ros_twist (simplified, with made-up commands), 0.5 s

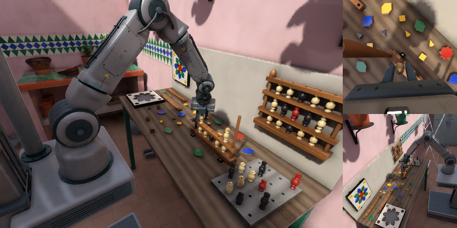R 622 55 118, 25 23 -94, 69 -72 1, 29. Base. Camera 48 -505 564, 50 73 -48, 83 -56 1

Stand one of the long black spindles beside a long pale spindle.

twist: {linear: {x: -0.069, y: -0.084, z: 0.032}, angular: {x: 0.01, y: 0.01, z: -0.07}}
gripper: {position: 0.029}
cmd_vel: {linear: {x: 0.000, y: 0.000}, angular: {z: 0.000}}
